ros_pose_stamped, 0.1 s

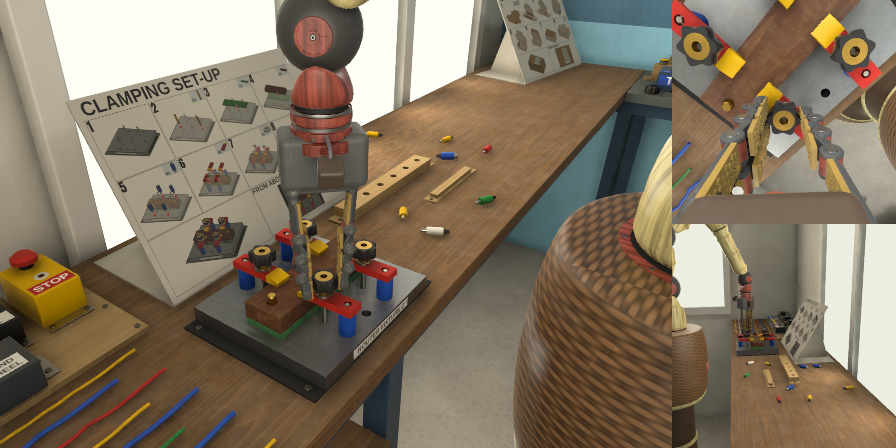R 374 245 97, 0 0 -100, -62 -78 0, 31. Base. Camera 7 630 460, 59 -65 -49, -75 -67 -1
pose: {position: {x: 0.3742, y: 0.2449, z: 0.0971}, orientation: {x: -0.944, y: 0.329, z: 0.000, w: 0.002}}
gripper: {position: 0.0312}
base: {forward: 0.0000, left: 0.0000, turn_left: 0.000}

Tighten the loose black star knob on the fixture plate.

pose: {position: {x: 0.3745, y: 0.2446, z: 0.0976}, orientation: {x: -0.894, y: 0.449, z: 0.000, w: 0.001}}
gripper: {position: 0.0212}
base: {forward: 0.0001, left: 0.0000, turn_left: 0.000}
